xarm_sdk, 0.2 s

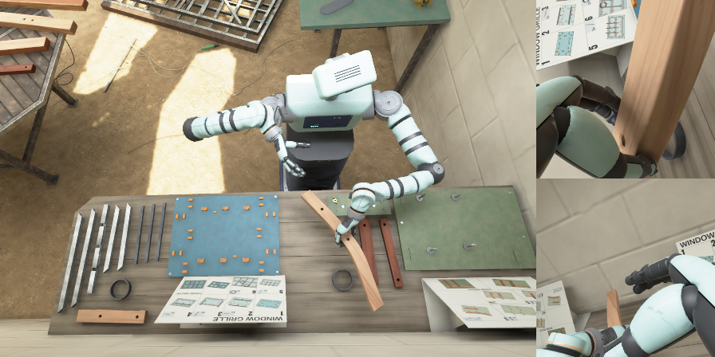R 376 -117 1271, 23 91 -35, 97 -25 -1, 81, tips 13 -10 103, 18 89 104, 3 90 105. L 588 49 987, 51 27 -81, -50 87 -2, 39, tips 13 -13 104, 20 -64 105, 5 -64 105. Base. Camera 768 -197 2136, -36 -4 -93, 1 100 -5
right.set_servo_cartesian([375.8, -117.1, 1270.7, -178.8, -69.8, 74.6])
right.set_gripper_position(850)
right.move_thumb(12.6, -10.3, 103.3)
right.move_index(17.8, 89.0, 104.3)
right.move_middle(3.4, 89.6, 105.3)
left.set_servo_cartesian([587.7, 49.0, 986.6, -178.6, 35.5, -149.4])
left.set_gripper_position(407)
left.move_thumb(12.6, -12.8, 104.5)
left.move_index(19.6, -64.0, 105.3)
left.move_middle(4.5, -64.0, 105.1)
base.move(0.0, 0.0, 0.0)

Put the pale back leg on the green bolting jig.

right.set_servo_cartesian([375.5, -117.2, 1270.8, -178.9, -69.8, 74.6])
left.set_servo_cartesian([578.1, 107.9, 998.0, -179.4, 36.2, -138.6])
left.set_gripper_position(252)
left.move_thumb(15.7, -49.3, 91.5)
left.move_index(18.0, -45.3, 100.5)
left.move_middle(4.2, -44.3, 98.0)
